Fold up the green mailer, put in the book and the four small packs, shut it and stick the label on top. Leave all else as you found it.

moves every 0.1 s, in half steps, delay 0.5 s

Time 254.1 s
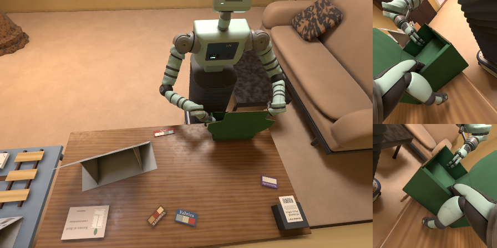C557 R548741405500600500600500495037t513515604i518565606m503566606e475710455 L620740409499600500599501515037t513485604i518435605m504434606e667704478

hold
R492512500m500491499 Li499507499
Ri500495499m500490498 Li500507499m500511498
L504506500500498498500
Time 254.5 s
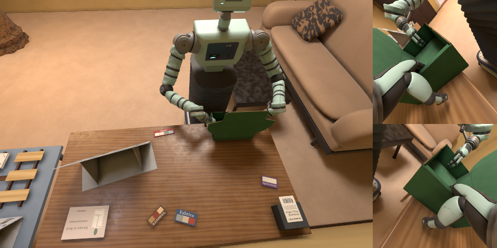C557 R548743405501600500600499495037t513515604i518564605m504565605e475710456 L620740409499600500599501515037t513485604i518436605m503435605e666704478

R492514500i500495499
R492518500 Li500507499m500511497
R492520500m499490498
R490522499m499490498 Lm500511497
R490522499 Lm501511497
R490522499500500504500m500490498 L506504500m501512497
hold
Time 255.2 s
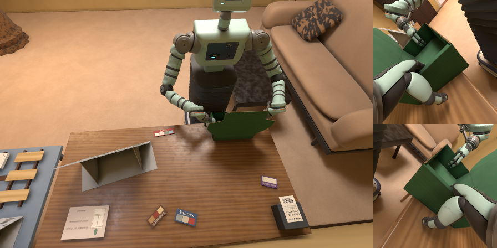C557 R548744405501600500600499495036t513515604i518563605m504564605e475711456 L620740409499600500599501516036t513485604i518436605m503435606e666704478

Rm500490498
hold
R490518499 L506510500
R490514499 L504516502
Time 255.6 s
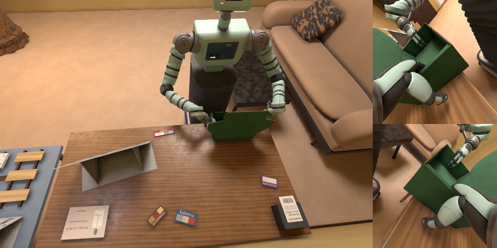C557 R548744405502600500600498495035t513515604i518563605m503564605e475711456 L620740409499600500599501516036t513485604i518437605m503436605e666704478

R492510500500500504500i500496500 L504522502m500512497
R492506500 L504524500m500512497
R489506487m501489498 L500518492
R483506471500498502500e507492484 L495510478500498498500i500505500
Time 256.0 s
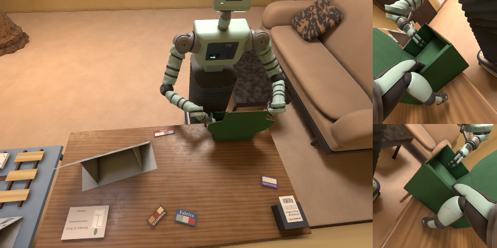C557 R548744405502600500600498496035t513515604i518563605m503564605e475711456 L620740409499600500599501516035t513485604i518437605m504436605e666704478

R480506459 L492508468500496498500m500510498
R480506457500498502500m500488497 L492508464500496498500i500504500
R478506457 L492506464500496498500m500509498
R478506457 L492506466i499503499
